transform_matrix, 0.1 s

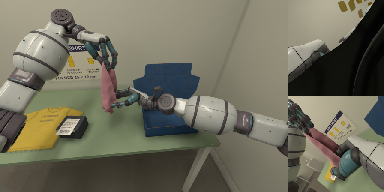R 715 95 1019, -25 96 -14, 97 25 0, 31, tips 22 32 153, 30 84 155, 6 84 155. L 758 99 1180, -24 -36 -90, 29 86 -42, 0, tips 13 -51 151, 29 -55 152, 6 -66 156. Base. Head -5 35. Camera 232 -8 1381, 82 -7 -57, -9 -100 0
right matrix: -0.032 0.968 -0.248 0.715 0.133 0.250 0.959 0.095 0.991 -0.002 -0.137 1.019; gripper: 0.031; thumb: 0.022 0.032 0.153; index: 0.030 0.084 0.155; middle: 0.006 0.084 0.155
left matrix: -0.925 0.294 -0.241 0.758 0.367 0.858 -0.361 0.099 0.100 -0.422 -0.901 1.180; gripper: 0.000; thumb: 0.013 -0.051 0.151; index: 0.029 -0.055 0.152; middle: 0.006 -0.066 0.156
base: 0.000 0.000 0.000
head: -0.088 0.609

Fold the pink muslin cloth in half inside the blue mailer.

right matrix: -0.032 0.968 -0.248 0.716 0.133 0.250 0.959 0.095 0.991 -0.002 -0.137 1.019; index: 0.030 0.083 0.155; middle: 0.006 0.083 0.154
left matrix: -0.925 0.294 -0.240 0.759 0.366 0.858 -0.361 0.099 0.100 -0.422 -0.901 1.180; thumb: 0.025 -0.076 0.141; index: 0.028 -0.041 0.145; middle: 0.007 -0.052 0.150
